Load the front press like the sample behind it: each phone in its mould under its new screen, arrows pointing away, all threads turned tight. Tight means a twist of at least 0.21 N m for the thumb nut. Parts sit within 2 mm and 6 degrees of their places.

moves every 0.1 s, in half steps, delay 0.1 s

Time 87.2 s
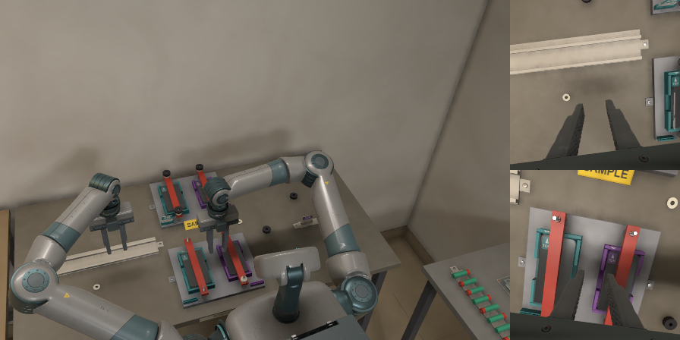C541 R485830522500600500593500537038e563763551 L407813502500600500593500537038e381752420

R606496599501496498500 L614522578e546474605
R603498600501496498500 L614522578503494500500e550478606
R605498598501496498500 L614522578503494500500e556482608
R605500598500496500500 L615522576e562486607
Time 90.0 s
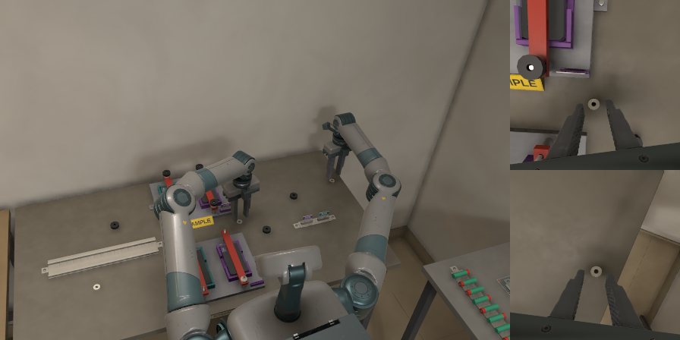C541 R599841633499600500586501551038e623785551 L502843570500600500585500552038e453761501

hold
hold
R497496498500500500500
hold
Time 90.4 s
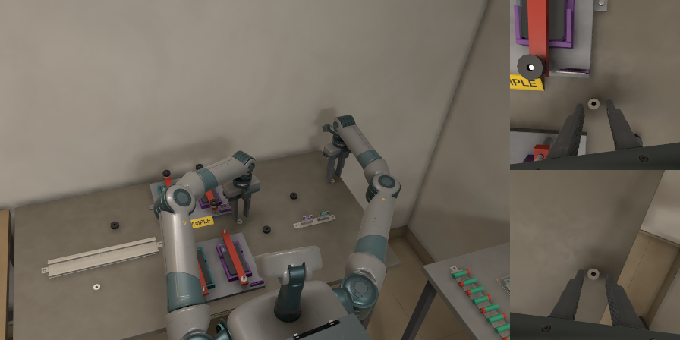C541 R599843634500600500586500552038e623786552 L502843570500600500585500552038e453761501

hold
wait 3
R496496495 L496498495
hold
R496496495
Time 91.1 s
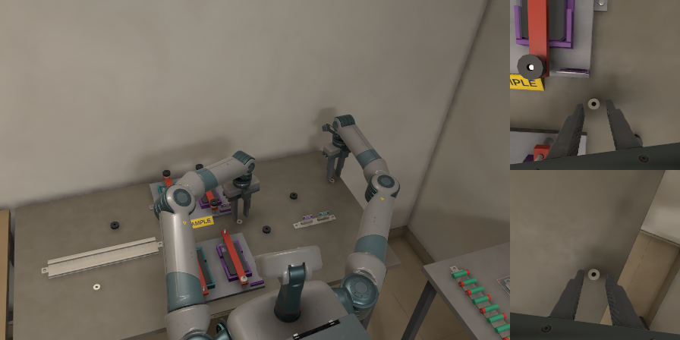C541 R598843634500600500586500552038e622786552 L502843570500600500585500552038e453761501

hold
hold
R499500494 L500500497
R499512494e496504502 L500514497e508510506
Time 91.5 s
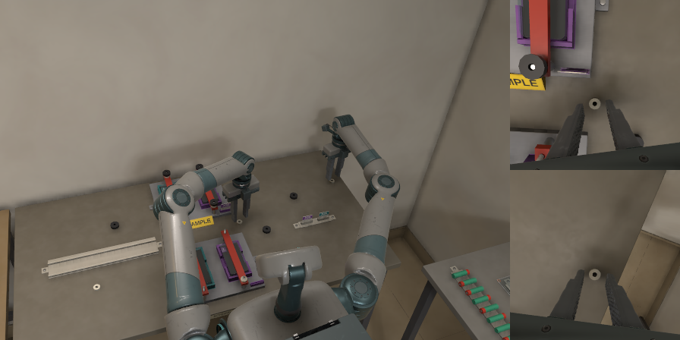C541 R598843633500600500586500552038e622786552 L501843569500600500585500552038e452761500

R499526494e496510502 L500528497e507514507
R498532496 L500534497
R500528497 L497528498
R500516497 L497518498
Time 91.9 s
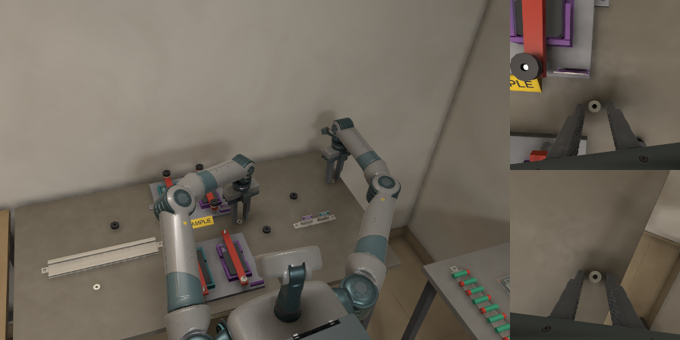C541 R598847633500600500586500552038e623787552 L502847569500600500585500552038e453762501

hold
hold
hold
R500498497500500500463 L500498497500500500462
hold
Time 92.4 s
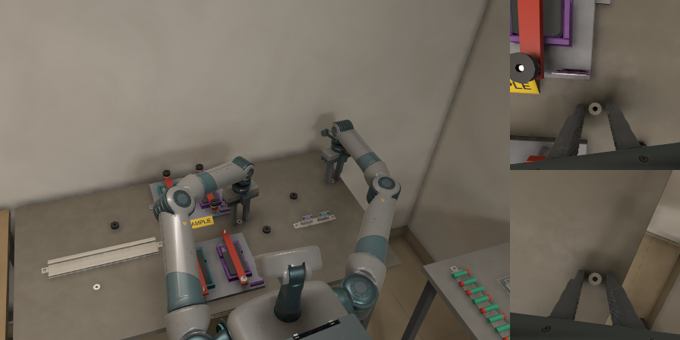C541 R598849633500600500586500552038e624788552 L501849569500600500585500552038e452763501

hold
hold
hold
hold
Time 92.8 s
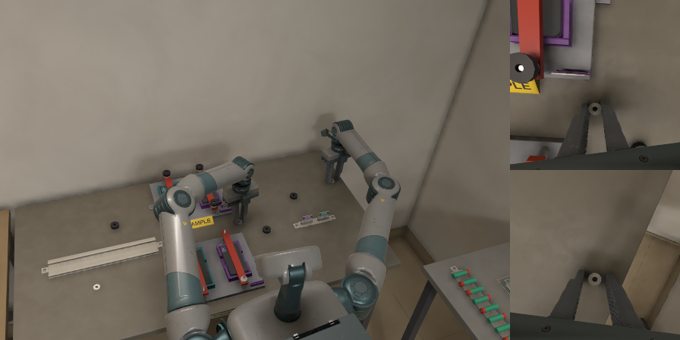C541 R598849633500600500586500552027e623788552 L501849569500600500585500552021e452763501

R496494495 L500494497
R491484489500498500500 L500478497
R478474479 L499458494
R454466461501496498500 L493430483500498500500
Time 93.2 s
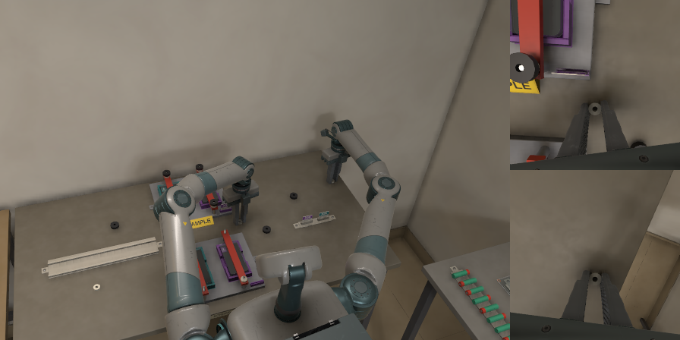C541 R598849633500600500585500552020e624788551 L501848569500600500585500552021e452763501

R431466442500494500500 L488412465500496500500
R411466425500492500500e519486491 L479404436500492500500e464430457
R397466413499492502500e512486494 L473408410500490500500e447420443
R390468406499492502500e502486497 L465422387500490500500e432418433
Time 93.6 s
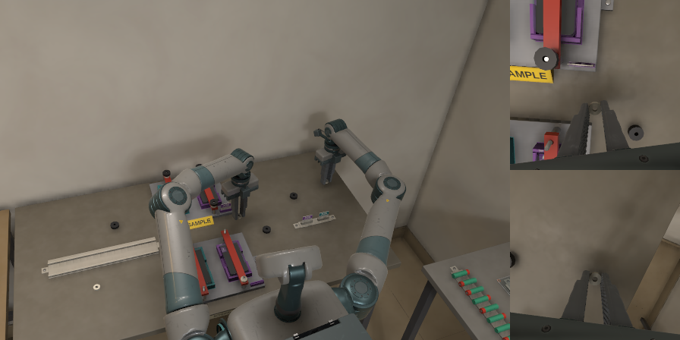C541 R588844626500600501584499555020e628786550 L500836565500600500584500554021e449755497

R387470403499492502500e494488501 L461436375498490499500e424426427
R386472405499492502500e484486506 L458452365498490499500e422436423
R384474404497494500500 L456462361497490500500e423444419
R384474404497494500500 L455472358497490500500e424452417
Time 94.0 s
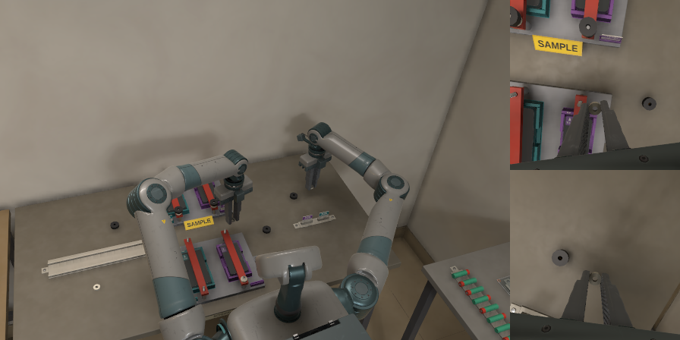C541 R570839611500600501581499558020e629783549 L494824546500600501581500559021e437740484

R384474404497494500500 L457480357497490500500e428458415
R384474404499492502500 L457488357498490499500e429464413
R386476405 L457492357498490499500e432470413
R386476405500494500500 L455498356498490499500e433476411
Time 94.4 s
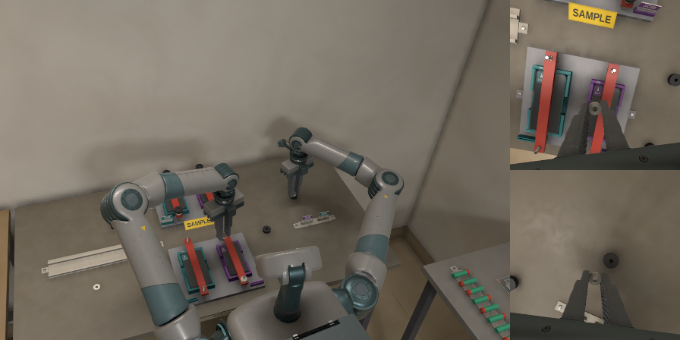C541 R551835595500600500579500561020e623780551 L487821523500600501578500563021e424732469

R386476405500494500500 L455504356497490500500e436480411
R386478405500492500500 L455510358497488500500e439486410
R386478405499492502500 L458518362497488500500e443492414
R386478405499492502500 L462528380497488500500e450500428
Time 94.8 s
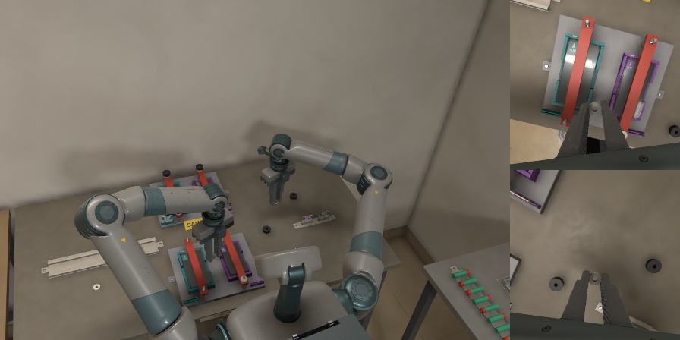C541 R532831580500600501577499564020e612776553 L480821500500600501574500568021e413727453

R385478407497494500500 L470536403498490499500e461506451
R386480405497494500500 L482538439e476510478
R386482408500494500500 L492536470
R388484406500492500500 L498524489
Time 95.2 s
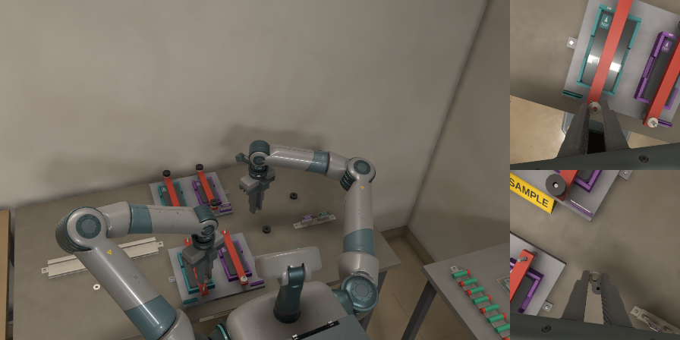C541 R513828564500600500574500567020e597772555 L474826483500600501570500572021e407727443

R389486407500492500500 L501512496
R402492416499492502500
R419500431499492502500
R451512455
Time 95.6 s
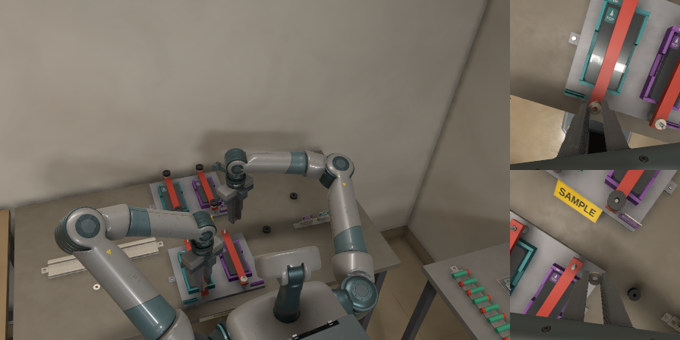C541 R495826549501600500571499570020e578769555 L474829482500600500569500572021e406728444

R475522477
R493520493
R500512497
hold
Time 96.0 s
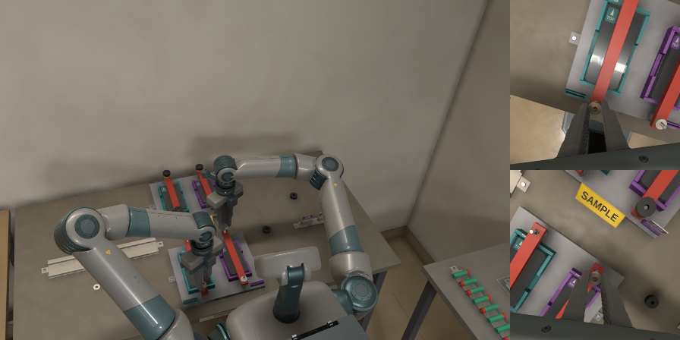C541 R488829544500600500569500572020e572770554 L474829482500600500569500572021e406728444

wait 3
R503498500
R504500501 L503500502
hold
R504500501
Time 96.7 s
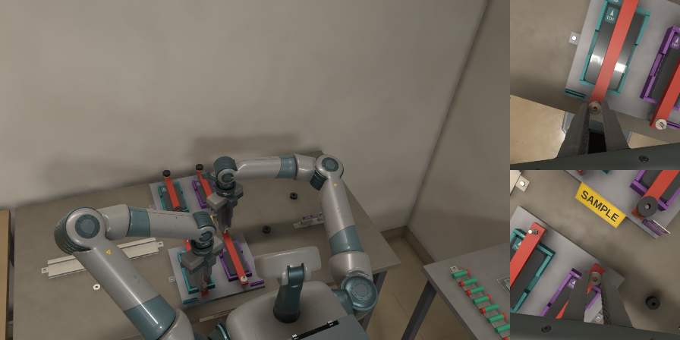C541 R488829544500600500570500572020e572770554 L474829482500600500569500572021e406728444

Re501494498
hold
hold
hold
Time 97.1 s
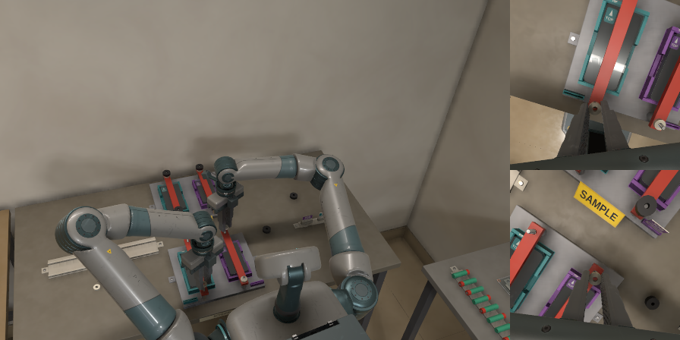C541 R489830544500600500570500572020e573770554 L474830482500600500569500572021e406728444

R501500498 L501500498
R501504498 L502504497
R501508498 L502508497
R501510498 L502510497
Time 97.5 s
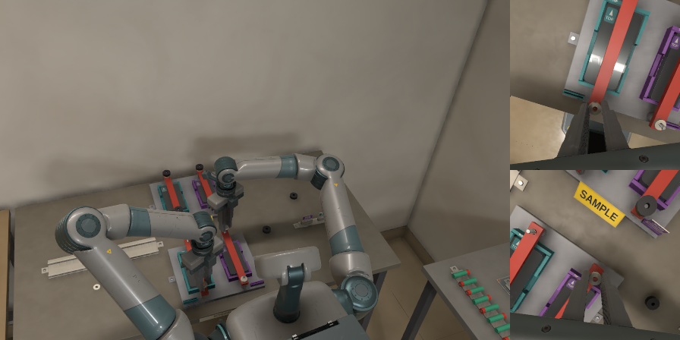C541 R489830544500600500570500572020e573770554 L474830482500600500569500572021e406728444

R501510498 L501512498
R501512498 L501512498
R501512498 L501512498
R501512498 L501512498
